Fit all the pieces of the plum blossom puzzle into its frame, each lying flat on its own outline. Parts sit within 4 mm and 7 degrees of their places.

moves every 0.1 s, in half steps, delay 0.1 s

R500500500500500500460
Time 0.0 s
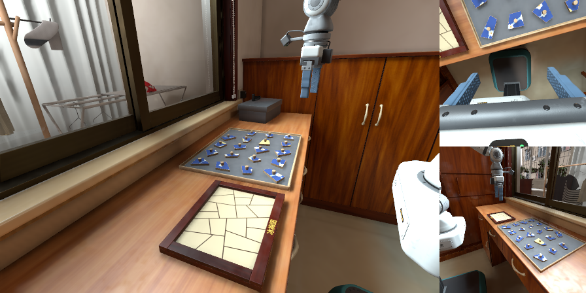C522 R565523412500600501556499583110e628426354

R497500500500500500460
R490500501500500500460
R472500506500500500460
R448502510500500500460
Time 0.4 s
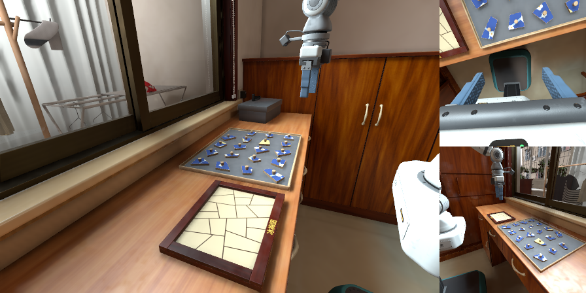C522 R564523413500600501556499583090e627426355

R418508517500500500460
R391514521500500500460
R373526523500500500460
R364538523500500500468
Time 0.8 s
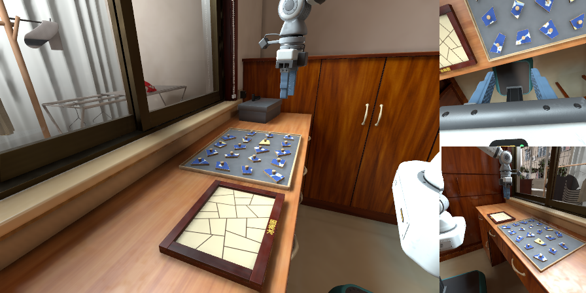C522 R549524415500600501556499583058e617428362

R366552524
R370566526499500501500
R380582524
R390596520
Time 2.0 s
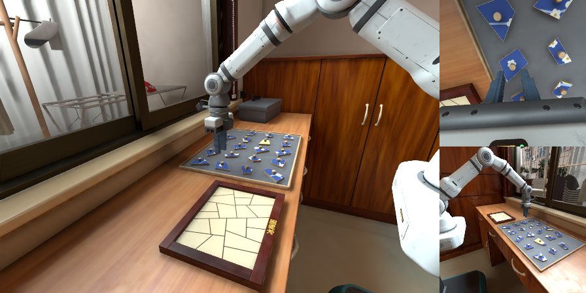C522 R496574425500600500556500583026e565463387

R500508500
hold
hold
hold
R504500499
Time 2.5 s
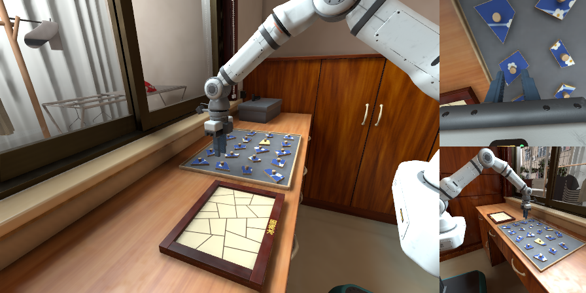C522 R496576425500600500556500583026e564465388

R506504497
R507514496
R506526494
R504536496
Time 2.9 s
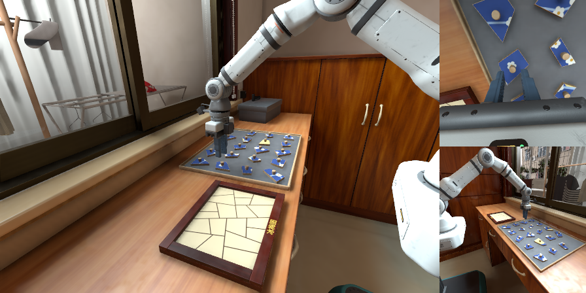C522 R497577424500600500556500583026e564465387

R501538499
R501532499
R500524500
R500512500
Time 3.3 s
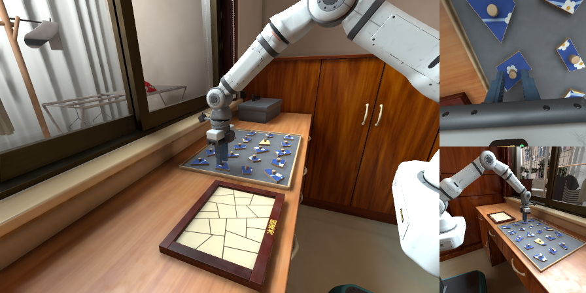C522 R497584424500600500556500583026e562468388

hold
hold
hold
R500500500500500500474
hold
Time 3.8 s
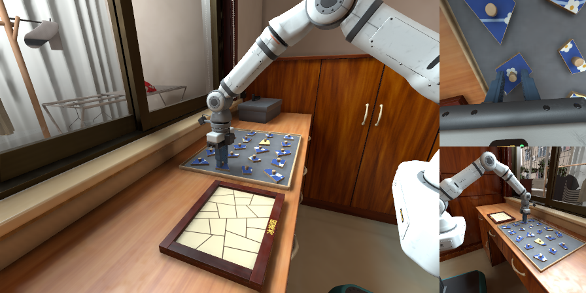C522 R497585424500600500556500583026e561469389

hold
R501498499
hold
hold
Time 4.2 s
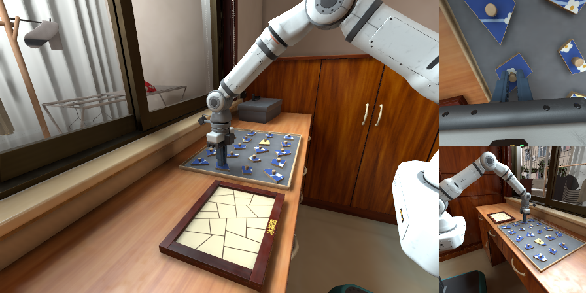C522 R497586424500600500556500583012e561469389

R500496500
R500488500
R499474496500498500500
R497462486500494500500
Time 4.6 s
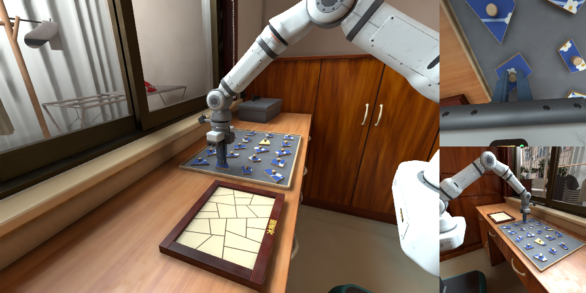C522 R497584424500600500556500583011e562468389

R491456460500484500500
R486456429500472500500
R480466401500460500500
R476478380500452500500
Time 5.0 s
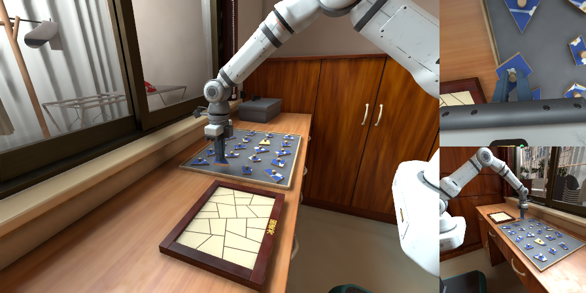C522 R495576414500600501544500590011e563463383

R473490369497448500500
R473496363497446500500
R472498364499444501500
R472498364500444500500
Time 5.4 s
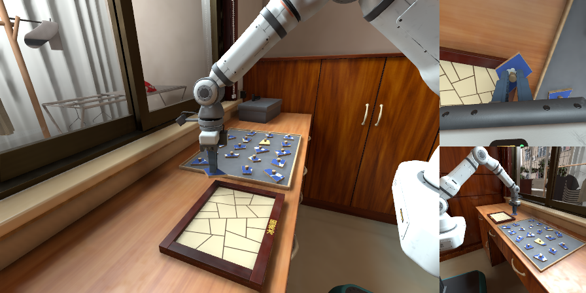C522 R490574387500600500509500600011e562459370

R472500364500446500500
R472500364499446499500
R474500367497446500500
R473498371499448501500
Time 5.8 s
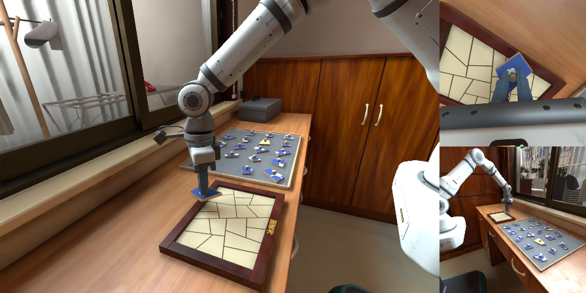C522 R484574360501600500471500596011e559459356

R476500388499456501500
R483504412500466500500
R489512446499478501500
R494518475499488501500
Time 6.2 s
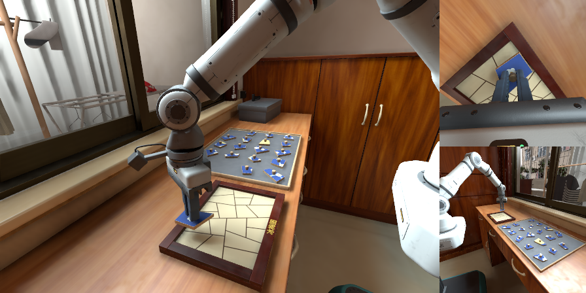C522 R480574339500600501445500583011e556462345

R497520492
R499520499
R500514500
hold
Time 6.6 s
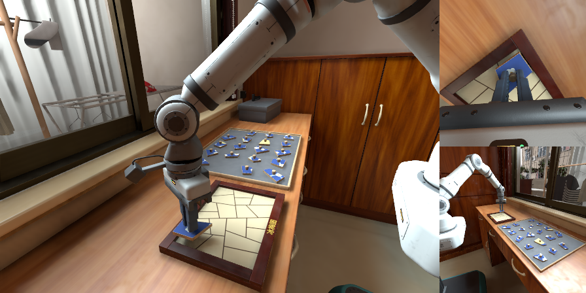C522 R479578337500600500442500582011e555464343

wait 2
R501500499
R501506499
R501510499
R501512499
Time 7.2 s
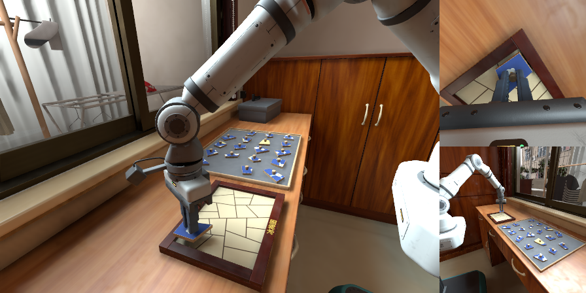C522 R479579337500600500442500582011e554465343

R500512500
R500512500
R500510500
R500510500
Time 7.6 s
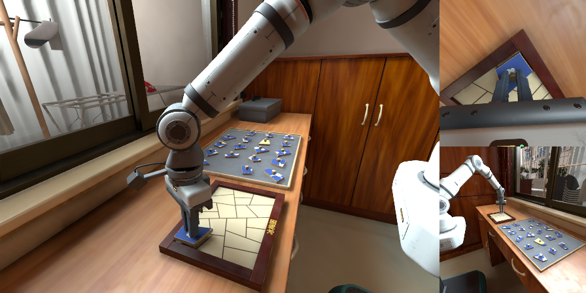C522 R479582337500600500442500582011e553466343

R499508499
R497508500
hold
R500502500
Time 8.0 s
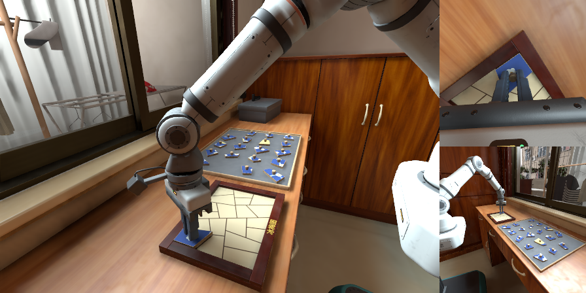C522 R479584337500600500442500582012e552467343

hold
hold
R500502500500502500514
hold
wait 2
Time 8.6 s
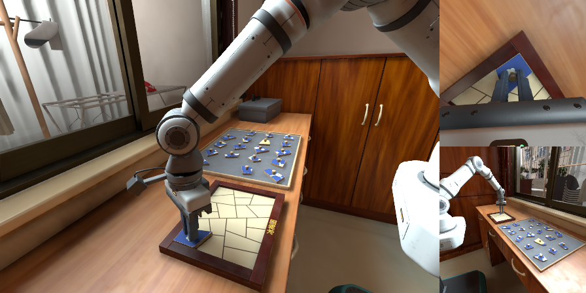C522 R479584337500600500443500582017e552467343

hold
hold
R500496500
R500490500
R501480501
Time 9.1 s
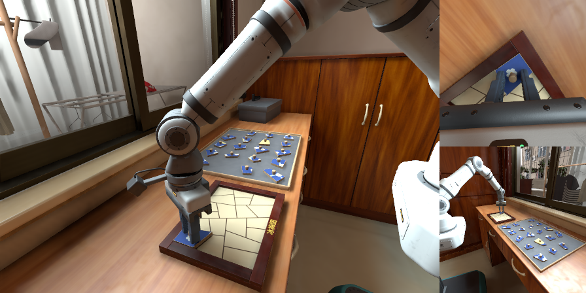C522 R479584337500600500443500582025e552467343

R506470511
R514464525500502500500
R527468555500508500500
R541478581500512500500
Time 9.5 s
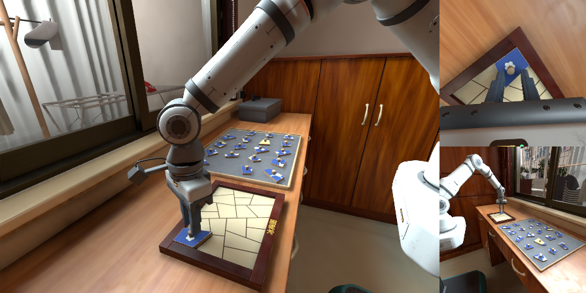C522 R480579339499600500443500582025e555464344

R554488607499516499500
R560496622499516499500
R564500629501518499500
R564500629501518499500
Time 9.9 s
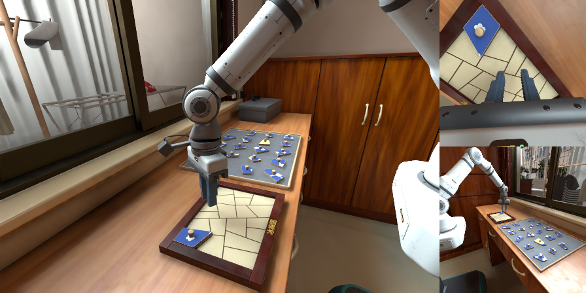C522 R490576359500600499452501588025e561457354

R564498629501518499500
R564498629500518500500
R564500629500518500500
R564500629501518499500
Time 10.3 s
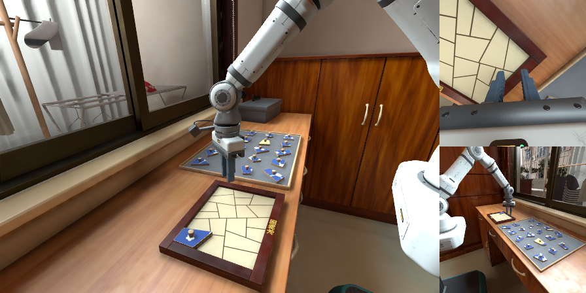C522 R503576385500600499463501593025e568452367

R564500629501518499500
R562500630503518500500
R564500629501518501500
R562500627501518499500
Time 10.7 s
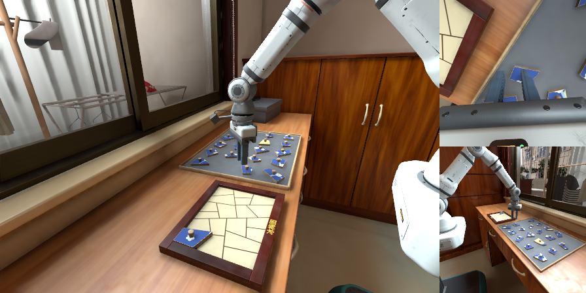C522 R515576411500600499475501597025e574451381

R562500627501518499500
R561500629501518499500
R562502627500518500500
R557506619500516500500
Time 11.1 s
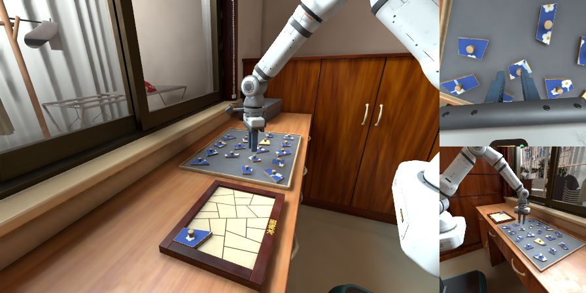C522 R528576437500600500488500599025e581453394

R548514596501514499500
R534520571503510500500
R520520540
R509514517
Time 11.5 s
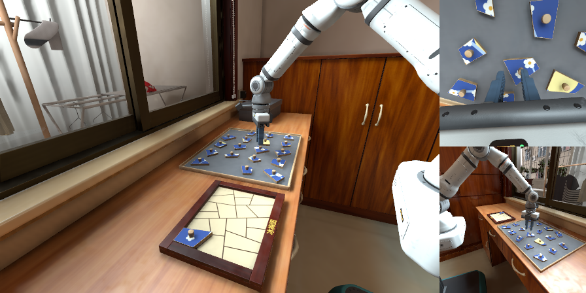C522 R538578457500600499498501600025e585458405

R501506504
R500502500
R500500500500502500500
hold
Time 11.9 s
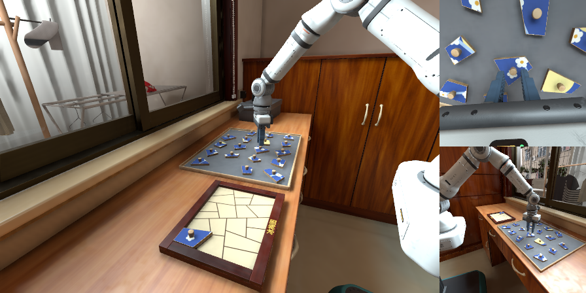C522 R539580459500600500498500600025e585460406

hold
R500502500
R500508500
R500516500
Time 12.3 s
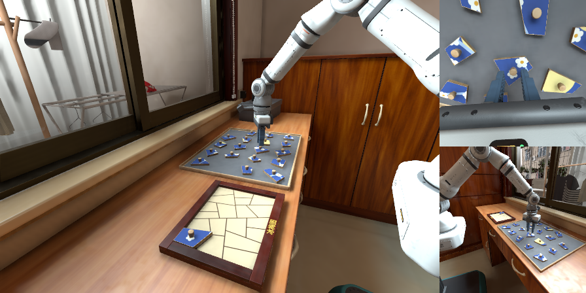C522 R539581459500600500499500600025e585460406

R500522500
R500522500
R500518500
R500512500
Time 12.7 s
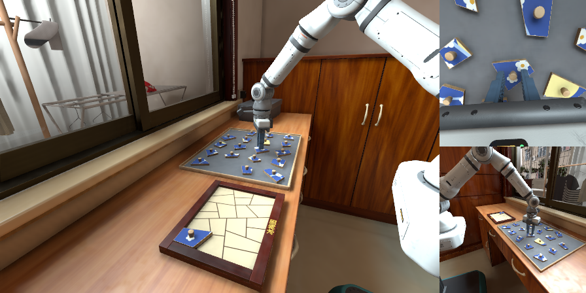C522 R539585459500600500499500600025e584462408

hold
hold
hold
R501498501500500500475
hold
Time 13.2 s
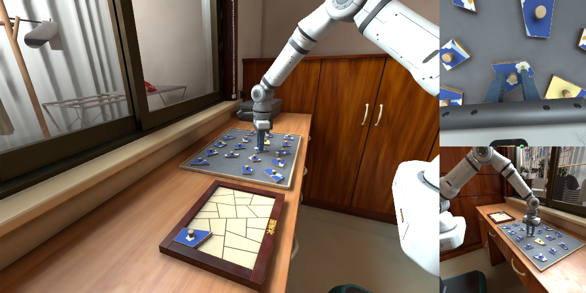C522 R539586459500600500499500600025e583463408

hold
R501500499
hold
hold
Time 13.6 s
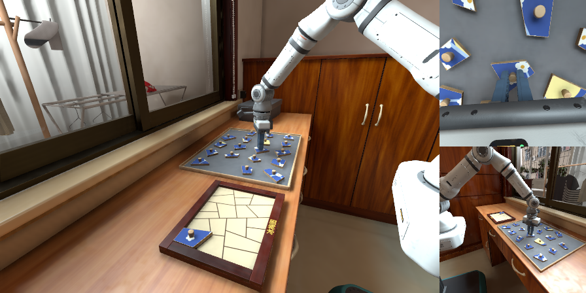C522 R539586460500600500499500600011e583463408

R500498500
R500490500
R497480497
R496468487500502500500
R490460473500504500500
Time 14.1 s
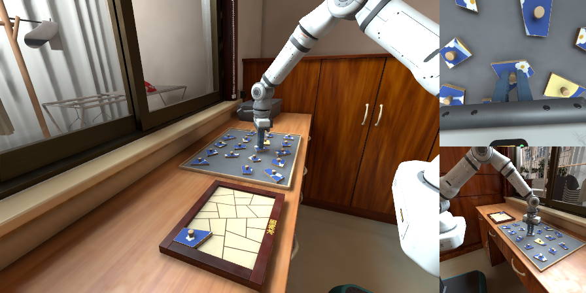C522 R539583459500600500499500600011e584462408

R480458443500510500500
R466462412500514500500
R456474385499520499500
R450486371499522499500
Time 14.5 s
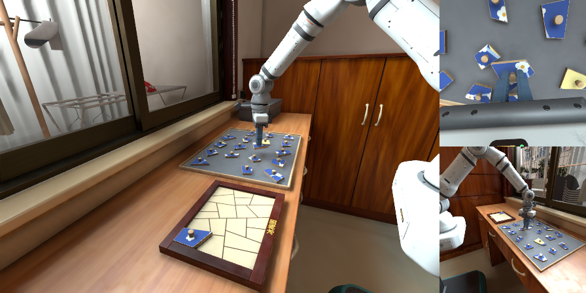C522 R534575446500600500506500600011e584455400

R450496366499524499500
R450498363500524500500
R449500364500524500500
R449500364500524500500
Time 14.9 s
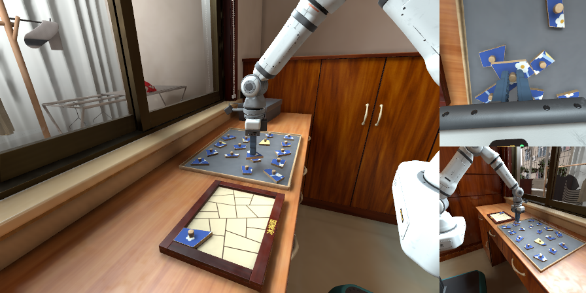C522 R524574419500600501523499597011e580450386

R449500364499524501500
R448498363499522501500
R448500363497522500500
R446500364499524499500
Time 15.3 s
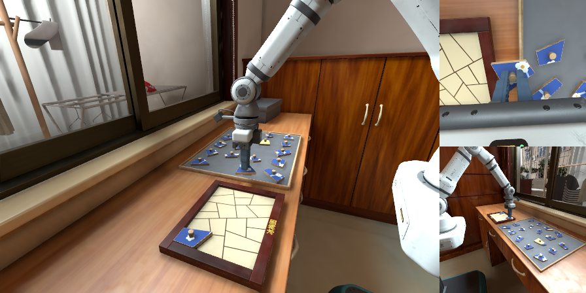C522 R514574392500600501538499592011e575448372

R448500366500524500500
R449500364500524500500
R448500363499524501500
R448500366499524501500
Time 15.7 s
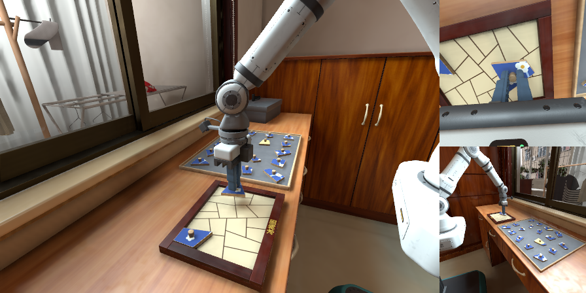C522 R503574364500600501553499585011e569449358

R449500370499522501500
R453502380499520501500
R462508402499516499500
R473514431499512499500
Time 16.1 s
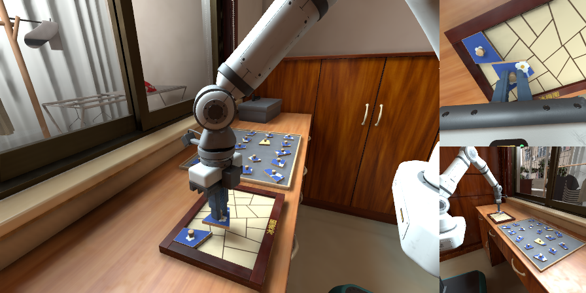C522 R493575339500600500566500576011e564454345

R486522463499508501500
R494526486
R499524499
R500518500
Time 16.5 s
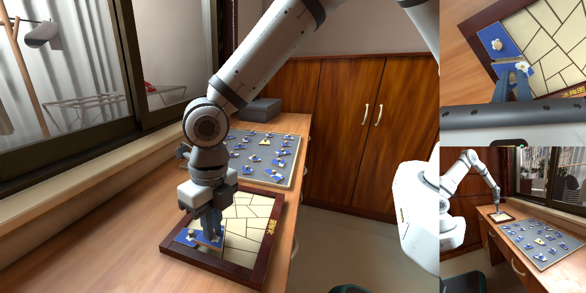C522 R491579332500600500569500572011e560458340

hold
hold
hold
R500500500
R500502500
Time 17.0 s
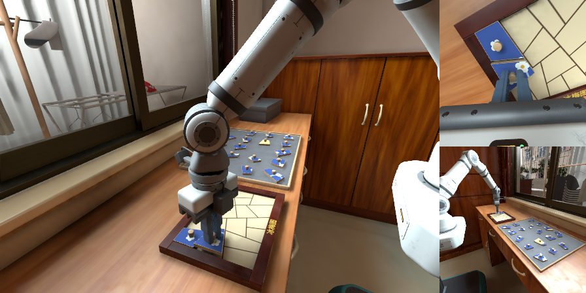C522 R491581332500600500569500572011e559459340

R500504500
R500508500
R500510500
R500510500
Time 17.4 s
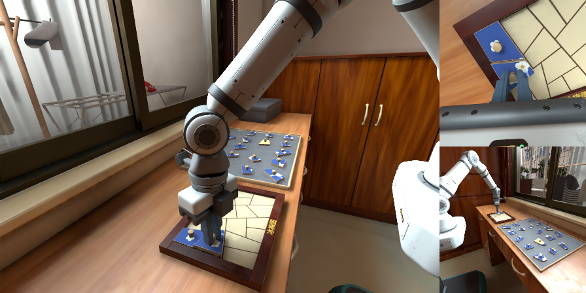C522 R491582332500600500569500572011e559460340

R497508500
R497506500
R497506500
hold
